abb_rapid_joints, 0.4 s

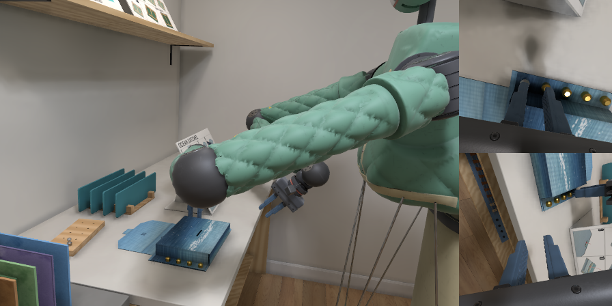R joints 70 25 -119 140 11 -108 32, 448 -21 84, 71 -3 -71, 71 -3 71, 24. L joints 67 28 -91 102 66 -82 -16, 689 -7 39, 2 0 -100, -100 4 -2, 22. Torso joints 769. Base. Camera 358 1085 517, 19 -96 -22, -98 -21 5
T_ROB_R: MoveAbsJ [69.6,25.2,-119.2,139.8,11.1,-107.9,31.6], vmax, fine, tool0;
T_ROB_R: g_MoveTo 23.5;
T_ROB_L: MoveAbsJ [67.4,28.0,-91.3,102.3,66.4,-82.4,-16.1], vmax, fine, tool0;
T_ROB_L: g_MoveTo 21.8;
Set_torso [768.6];
Set_base [0.0,0.0,0.0];

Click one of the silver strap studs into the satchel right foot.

T_ROB_R: MoveAbsJ [69.6,25.1,-119.2,140.2,11.0,-108.5,31.7], vmax, fine, tool0;
T_ROB_L: MoveAbsJ [70.0,28.7,-90.1,104.4,69.9,-84.9,-15.6], vmax, fine, tool0;
T_ROB_L: g_MoveTo 22.6;
